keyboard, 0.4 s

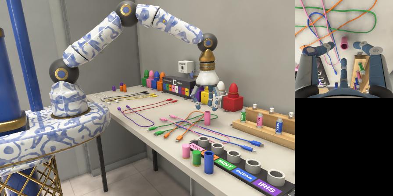R 229 274 833, 1 100 0, 100 -1 0, 56, tips 0 -36 147, 31 18 147, -31 18 147. Base. Camera 360, -2 26 97, 100 7 0

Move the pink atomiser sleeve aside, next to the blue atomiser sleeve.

> d1 f23
